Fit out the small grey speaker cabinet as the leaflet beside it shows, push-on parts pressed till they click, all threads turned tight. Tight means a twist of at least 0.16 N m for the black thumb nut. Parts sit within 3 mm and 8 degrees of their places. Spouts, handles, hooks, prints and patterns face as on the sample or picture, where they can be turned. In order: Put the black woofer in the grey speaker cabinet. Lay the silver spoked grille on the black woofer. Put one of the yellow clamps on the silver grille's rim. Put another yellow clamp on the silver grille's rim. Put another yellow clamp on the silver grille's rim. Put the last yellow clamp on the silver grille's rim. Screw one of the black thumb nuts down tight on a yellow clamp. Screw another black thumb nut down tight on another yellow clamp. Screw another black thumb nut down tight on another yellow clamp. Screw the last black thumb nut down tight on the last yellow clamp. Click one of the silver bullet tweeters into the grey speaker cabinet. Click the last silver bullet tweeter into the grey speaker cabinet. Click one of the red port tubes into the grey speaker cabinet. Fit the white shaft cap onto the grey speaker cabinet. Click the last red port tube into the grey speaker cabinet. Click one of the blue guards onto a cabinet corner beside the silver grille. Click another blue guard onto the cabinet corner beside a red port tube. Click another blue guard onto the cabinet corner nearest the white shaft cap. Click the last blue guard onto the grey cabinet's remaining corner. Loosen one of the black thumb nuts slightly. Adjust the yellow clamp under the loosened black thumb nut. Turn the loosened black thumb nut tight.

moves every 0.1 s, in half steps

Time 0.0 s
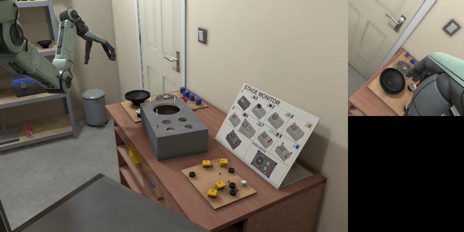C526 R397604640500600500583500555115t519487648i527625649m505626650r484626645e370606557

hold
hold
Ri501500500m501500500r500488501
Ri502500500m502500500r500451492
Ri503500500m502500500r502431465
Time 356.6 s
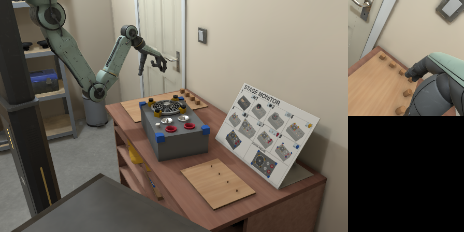C526 R466625653500600500588500548115t519487647i530623650m508626650r486548579e398632597

R500456500e503458503
R500450500e506456505
R500454500e503458503
R500458500e502458501
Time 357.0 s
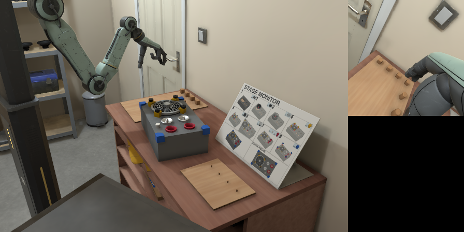C526 R466614653500600500588500548115t519487647i530623650m508626650r486548579e398623598

R498460499e500460500
R498462499e500460500
R500464500e498462499
R500462500e498460499
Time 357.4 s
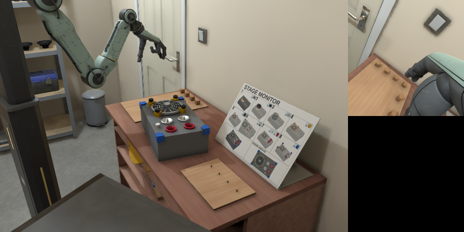C526 R466606653500600500588500548115t519487647i530623650m508626650r486548579e398614598

R500460500e500460500
R500460500e500460500
R500468500e495462496
R500484500e492474494
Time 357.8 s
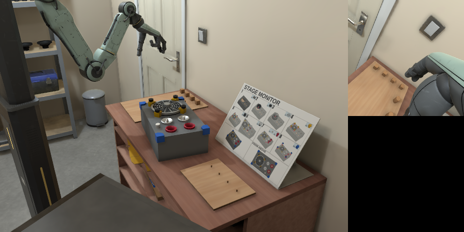C526 R466598653500600500588500548115t519487647i530623650m508626650r486548579e398605598

hold
hold
R500498500
hold
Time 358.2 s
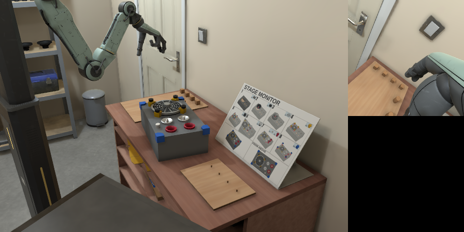C526 R466598653500600500588500548115t519487647i530623650m508626650r486548579e397604597

hold
R500492487500504500500t500503501i501497500m500497500
R500490472500510500500t500507501i501494500m500493500
R501502449500518500500t500509501i500492499m500490500
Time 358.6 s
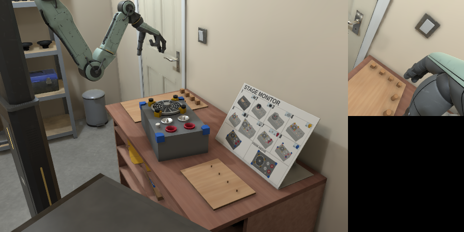C526 R466597649500600501590500543107t519492649i531616651m508620650r486548579e397605597

R501520429500526500500t500510500i500493499m500490500
R502532422500532500500t500510500i500493499m500490500
R502538424497534500500t500510500i500492500m500490500
R501542429497534500500t500511500i500490500m500489500
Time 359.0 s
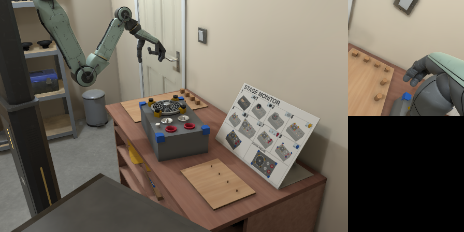C526 R466604632500600500598500520082t519505649i531606650m508607650r486548579e390608588

R502542434498534499500t500511500i500490500m500489500
R502544434498536499500t500511500i500490500m500489500
R501544436498534499500t500510500i500490500m500489500
R501546436500534500500t500510500i500489500m500489500
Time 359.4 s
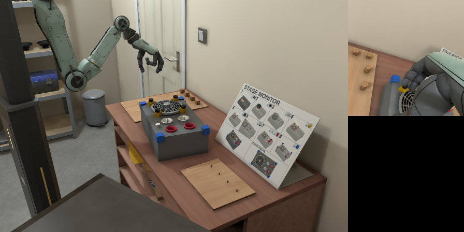C526 R466614618500600501600500494055t519519649i531593650m508592650r486548579e381611580

R502548437500534500500t500509500i500489500m500490500
R501550439497534500500t500509500i500495500m500495500
R501554439497534500500t500503500i500496500m500496500
R503560443498532499500t500503500
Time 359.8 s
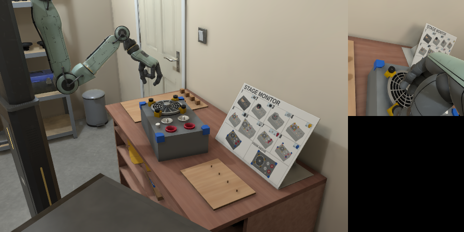C526 R467626604500600500595500468038t519527649i531584650m508584650r486548579e373612575

R501562452498528499500
R498552470498520499500t500507499i500496499m500496499r500500498
R499538489498510499500t500501500i500499500m501500500r500500501
R500520500500504500500m501500500r500500501
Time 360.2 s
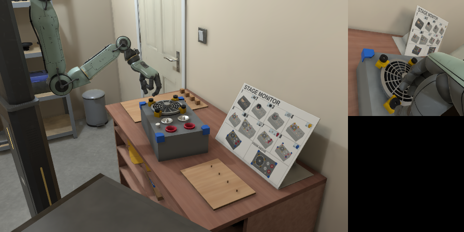C526 R467636598500600500590500456032t519531649i531582650m508582650r486548579e367612572

Rt500498500
hold
hold
R500510500
R500522500
